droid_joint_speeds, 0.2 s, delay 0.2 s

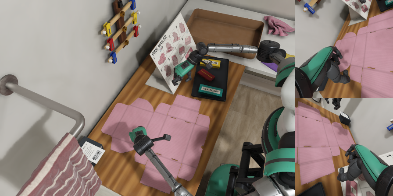R joints 53 62 -49 93 91 -58 -28, 537 -261 133, 2 6 -100, 67 74 6, 28, tips 17 17 107, 16 77 108, 6 43 74, -10 40 66, -21 39 60. L joints 63 39 -55 80 81 -61 -25, 596 142 128, 2 -6 -100, -61 79 -6, 28, tips 16 -17 107, 16 -76 107, 6 -43 74, -10 -40 66, -21 -39 59. Torso joints 294. Base. Camera 323 652 1195, 26 -56 -79, -93 -38 -4

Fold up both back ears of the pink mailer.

[0.28, -0.90, -0.09, -1.22, 0.09, -0.30, -1.02, 0.70, 0.000, 0.000, 0.000, 0.000, 0.000, 0.000, 0.000, 0.000, 0.000, 0.000, 0.000, 0.000, 0.000, 0.000, 0.000, 0.03, -0.41, 0.09, -1.05, 0.34, -0.29, -1.32, 0.71, 0.000, 0.000, 0.000, 0.000, 0.000, 0.000, 0.000, 0.000, 0.000, 0.000, 0.000, 0.000, 0.000, 0.000, 0.000, 0.000, 0.000, 0.000, 0.00]
